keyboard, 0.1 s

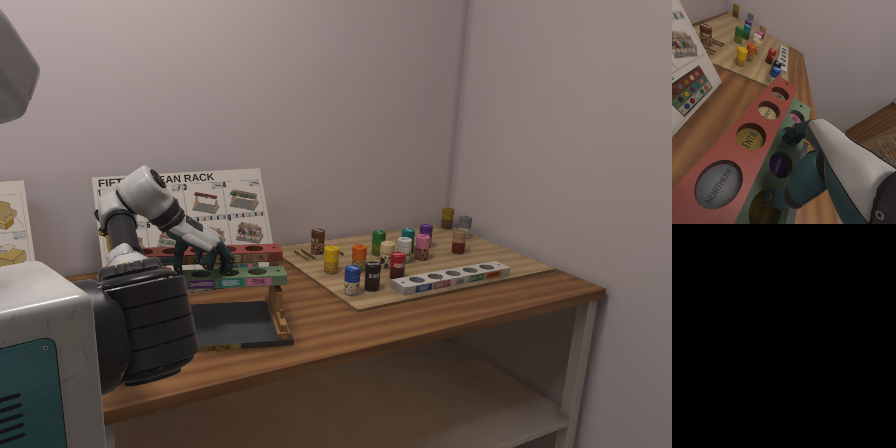R -258 483 1247, -3 99 15, 97 0 24, 72, tips 15 4 125, 23 91 126, 6 90 125, -10 43 56, -22 42 50. Base. Camera 612, 1 28 96, 100 -4 0

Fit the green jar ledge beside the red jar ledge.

> f2 x15
